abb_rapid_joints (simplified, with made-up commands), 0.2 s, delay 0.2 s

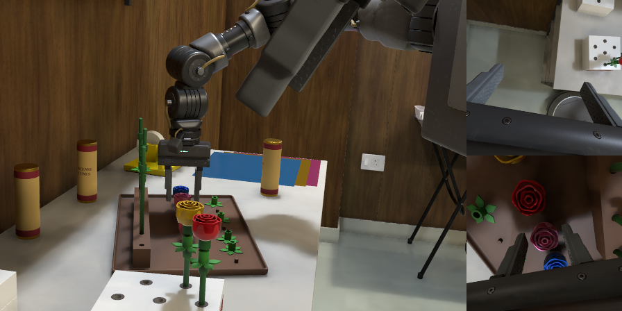R joints 95 64 -126 83 -59 5 -152, 459 -571 43, 0 0 -100, 99 -14 0, 50. L joints -30 128 49 122 -56 15 134, 509 312 409, 45 -22 -87, -45 -89 0, 110. Torso joints 785. Base. Camera 617 683 451, -20 -95 -24, -98 19 6
T_ROB_R: MoveAbsJ [94.6,64.4,-126.2,83.4,-58.5,5.4,-152.3], v10, fine, tool0;
T_ROB_R: g_MoveTo 49.8;
T_ROB_L: MoveAbsJ [-29.8,128.0,49.4,122.3,-56.2,14.7,134.2], v10, fine, tool0;
T_ROB_L: g_MoveTo 110.0;
Set_torso [784.9];
Set_base [0.0,0.0,0.0];

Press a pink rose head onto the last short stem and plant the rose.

T_ROB_R: MoveAbsJ [93.3,64.0,-126.2,82.5,-57.3,5.4,-152.5], v30, fine, tool0;
T_ROB_R: g_MoveTo 50.4;
